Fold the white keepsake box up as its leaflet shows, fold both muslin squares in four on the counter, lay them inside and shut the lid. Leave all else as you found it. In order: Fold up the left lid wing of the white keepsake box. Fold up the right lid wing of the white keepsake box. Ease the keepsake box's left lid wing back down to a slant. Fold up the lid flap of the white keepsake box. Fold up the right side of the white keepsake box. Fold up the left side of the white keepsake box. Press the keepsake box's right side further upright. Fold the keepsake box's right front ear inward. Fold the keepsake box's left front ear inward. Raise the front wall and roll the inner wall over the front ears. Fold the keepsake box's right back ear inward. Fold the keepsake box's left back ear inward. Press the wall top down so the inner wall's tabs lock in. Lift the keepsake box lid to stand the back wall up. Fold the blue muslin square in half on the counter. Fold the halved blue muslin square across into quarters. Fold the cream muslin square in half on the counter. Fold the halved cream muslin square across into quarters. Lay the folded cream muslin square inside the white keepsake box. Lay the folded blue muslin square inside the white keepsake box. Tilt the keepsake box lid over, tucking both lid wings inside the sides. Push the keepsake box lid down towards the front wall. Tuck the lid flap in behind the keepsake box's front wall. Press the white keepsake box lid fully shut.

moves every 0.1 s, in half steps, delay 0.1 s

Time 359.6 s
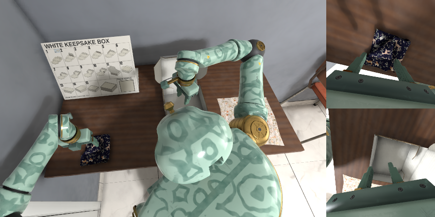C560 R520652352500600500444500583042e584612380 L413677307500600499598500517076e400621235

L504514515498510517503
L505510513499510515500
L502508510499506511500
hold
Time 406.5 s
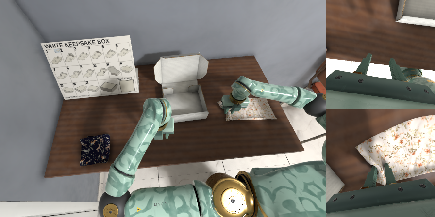C560 R583690356504600500600496502022e650639336 L494662313500600500600500502050e465633251

R507504499500500496500
R506504501500500496496
R506506501
R506506501501500498496
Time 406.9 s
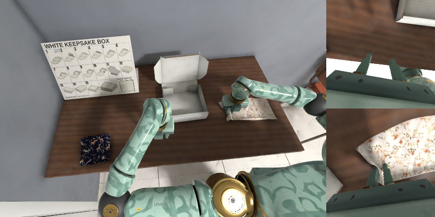C560 R584690356506600500600494502014e649639336 L494662313500600500600500502050e465633251

R507506499
R507506499499500497496
R507506499
R506506501501500498495
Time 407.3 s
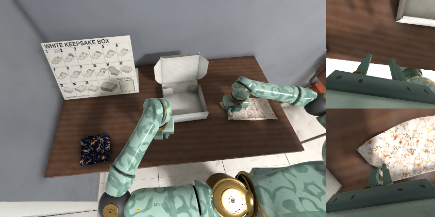C560 R584690356507600500600493502011e650639336 L494662313500600500600500502050e465633251

R504506500500500500495
R504506500500500500495
R503506499500500500495
R503506499501500498495
